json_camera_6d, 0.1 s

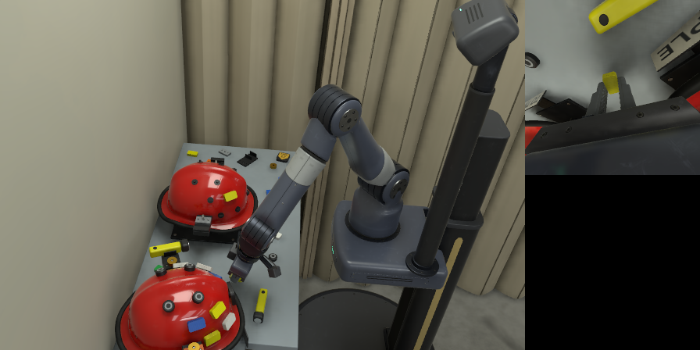R -69 269 1416, -28 59 76, -36 66 -65, 21. Base. Camera 1125, 5 -79 -61
{"arm": {"position": [-0.069, 0.269, 1.416], "rotation": [0.890, 0.455, -0.033, -0.364, 0.663, -0.654], "gripper": 0.021}, "base": [0.000, 0.000, 0.000]}

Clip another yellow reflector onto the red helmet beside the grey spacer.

{"arm": {"position": [-0.072, 0.254, 1.417], "rotation": [0.906, 0.420, 0.058, -0.320, 0.766, -0.557], "gripper": 0.000}, "base": [0.000, 0.000, 0.000]}
